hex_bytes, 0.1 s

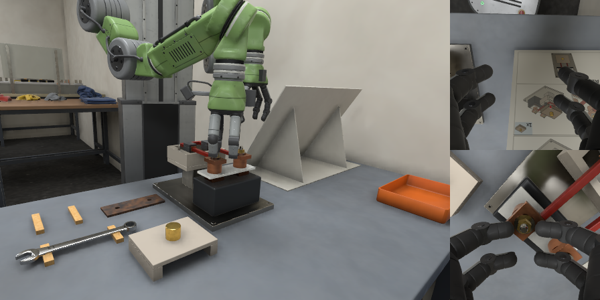R 7 149 529, 0 100 0, 8 0 100, 20, tips 19 -18 130, 18 18 131, -18 17 130, -18 -17 130. L 77 102 815, 0 100 0, 78 0 63, 71, tips 18 44 147, 18 -43 146, -18 -44 147, -18 44 146. Base. Camera 271, 1 25 97, 100 -5 0

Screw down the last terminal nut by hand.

8048328018037FE559D728008008008008008008008008008008008008008008008008008006DD800800800800800800800800800800800800800800800
